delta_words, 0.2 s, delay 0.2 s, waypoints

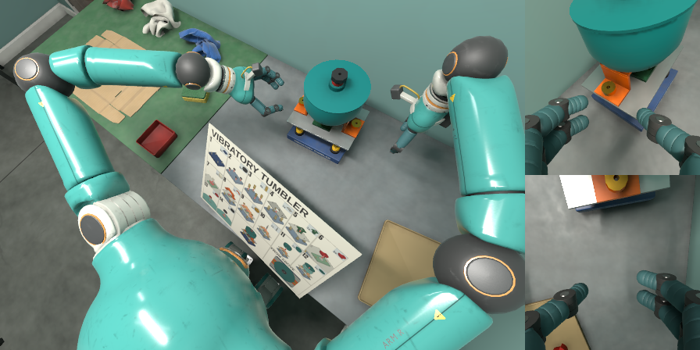R 286 545 274, 0 100 -1, 64 1 77, 50, tips 0 -34 146, 12 33 147, -12 33 147. L -16 538 419, 74 65 18, 4 22 -97, 50, tips 0 34 146, 12 -33 147, -12 -33 147. Base. Camera 728, -10 94 33, 99 10 0

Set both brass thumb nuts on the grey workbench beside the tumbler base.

R up 1 tipaway 0 open 1t500500500i500500500m500500500 L right 0 tipaway 0 close 1t500500500i500500500m500500500 B506527481
